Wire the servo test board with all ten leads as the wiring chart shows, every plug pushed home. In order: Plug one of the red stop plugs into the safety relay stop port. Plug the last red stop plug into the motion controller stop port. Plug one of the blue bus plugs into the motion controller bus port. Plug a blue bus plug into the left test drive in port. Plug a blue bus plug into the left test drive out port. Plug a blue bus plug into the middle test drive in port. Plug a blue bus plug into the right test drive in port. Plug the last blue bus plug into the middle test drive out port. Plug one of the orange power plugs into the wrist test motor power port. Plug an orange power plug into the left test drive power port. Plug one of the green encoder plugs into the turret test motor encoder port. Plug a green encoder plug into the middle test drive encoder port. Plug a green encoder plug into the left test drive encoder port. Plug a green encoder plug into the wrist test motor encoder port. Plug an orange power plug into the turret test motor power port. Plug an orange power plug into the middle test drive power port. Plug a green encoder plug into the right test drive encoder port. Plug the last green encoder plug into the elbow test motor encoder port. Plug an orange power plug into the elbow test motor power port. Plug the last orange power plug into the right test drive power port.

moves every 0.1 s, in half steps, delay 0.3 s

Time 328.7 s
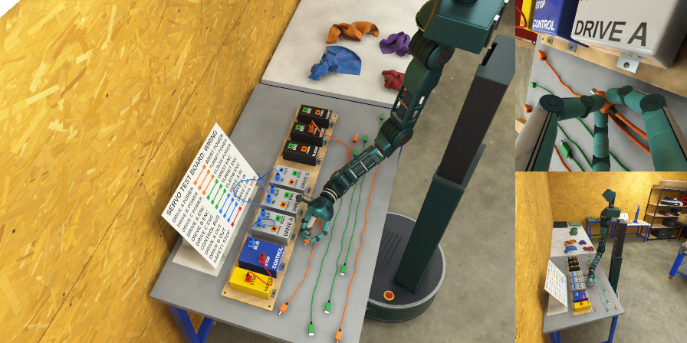C551 R526880476456567440539574555008t500496645i513508651m485509651e605815542

R499490502
hold
hold
hold
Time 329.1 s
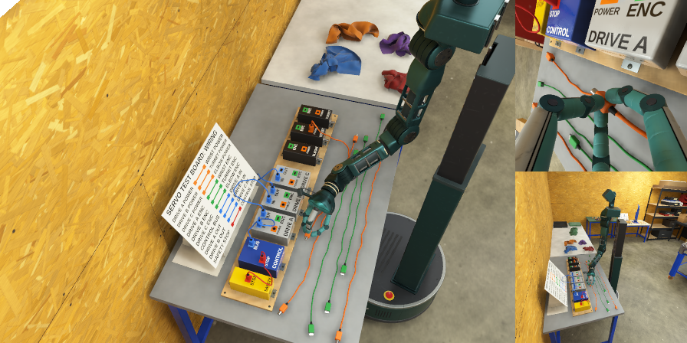C551 R526874478456567440539574555008t500496645i513508651m485509651e611816545

R505498497503496503500
R510494495506488506500
R516490488513476512500
R517488486518468516500
R515486484523460520500
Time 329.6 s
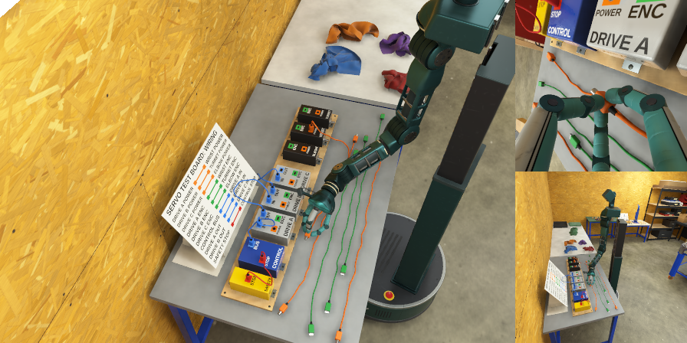C551 R527874477456567440538574556008t500496645i513508651m485509651e611816545

R511486485528454519500
R502486488528452517500
R494486492529452515500
R490484493531452514500
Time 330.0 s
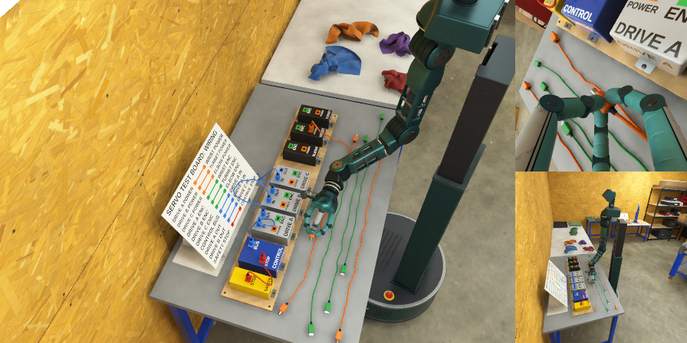C551 R530871475461570440516569571008t500496645i513508651m485509651e611816545

R487484494531452514500
R485484495531452514500
R482482497531452514500
R482480497531452516500
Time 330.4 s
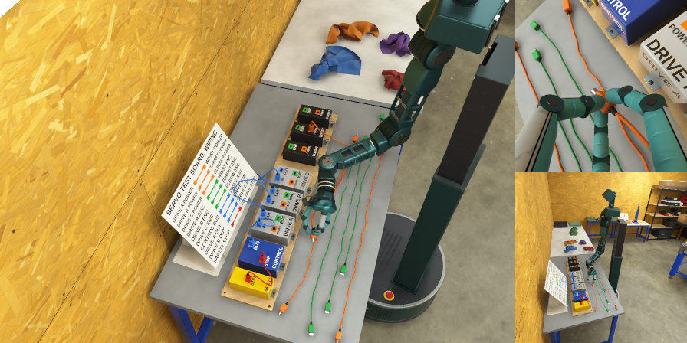C551 R530868473472579445480552583008t500496645i513508651m485509651e602815542

R482480499530454518500
R480480498527454521500
R480478498525452522500
R479478500522452525500
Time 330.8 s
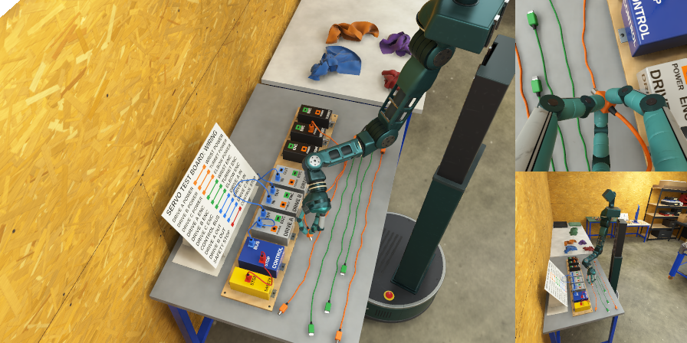C551 R527865472480587455446529579008t500496645i513508651m485509651e589811537

R479478500519452527500
R479478500517452528500
R479478502514452529500
R479478502512452531500
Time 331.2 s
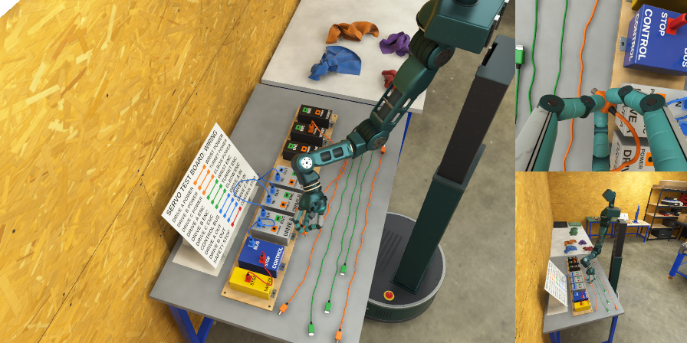C551 R522861472479591465419504559008t500496645i513508651m485509651e580806531

R479476502512452531500
R477474501511452533500
R477476501509452532500
R477476501509452532500
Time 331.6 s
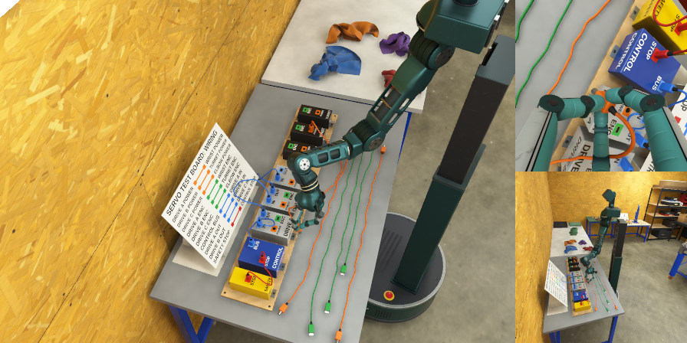C551 R518856472471589465406480526008t500496645i513508651m485509651e576803527

R479474502512452531500
R479474502512452531500
R478478504512456531500
R477488508511462526500
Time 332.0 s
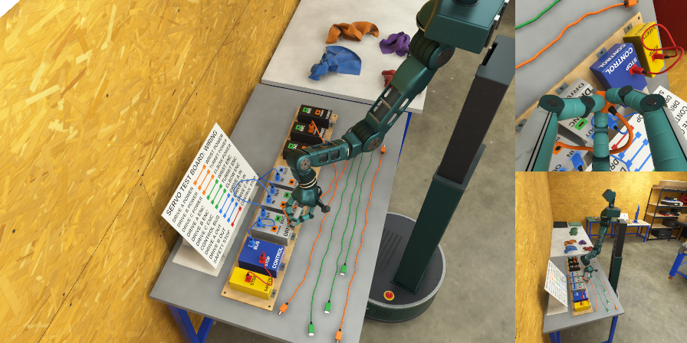C551 R512851473464584459410457491008t500496645i513508651m485509651e575802526

R475500513509470519500
R473518521505482512500
R472532525503492505500
R473538525501498502500
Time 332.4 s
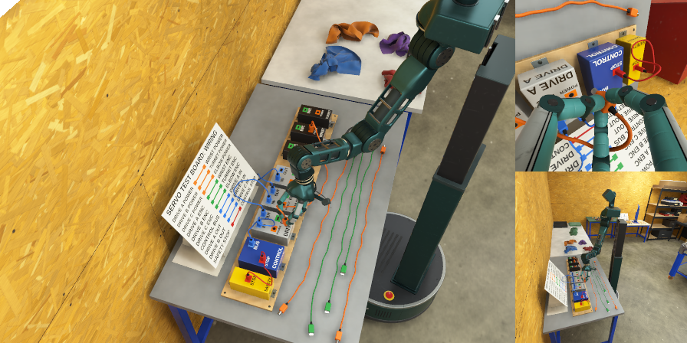C551 R508846473461579453430441460008t500496645i513508651m485509651e575801525

R476538524
R481534521
R485528516
R491520510
